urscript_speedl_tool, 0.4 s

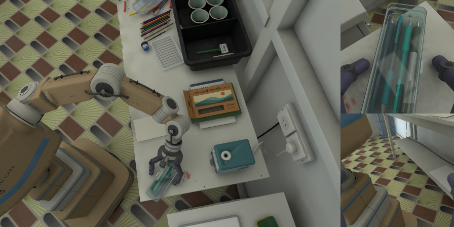R -476 875 -128, 13 19 97, 96 21 -18, 126, tips 0 -74 146, 0 74 147. L -87 899 91, -26 74 -62, -92 0 38, 80, tips 0 53 147, 0 -44 147. Camera 917, -7 93 36, 100 7 0

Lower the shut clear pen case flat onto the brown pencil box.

speedl(in_tool([0.000, 0.000, 0.000, 0.00, 0.00, 0.00]), a=5) # right
rq_move(0) # right
set_thumb([0.000, 0.000, 0.000]) # right
set_index([0.000, 0.000, 0.000]) # right
speedl(in_tool([0.003, 0.000, -0.001, 0.01, 0.02, 0.00]), a=5) # left
rq_move(133) # left
set_thumb([0.000, -0.031, -0.002]) # left
set_index([0.000, 0.010, 0.000]) # left
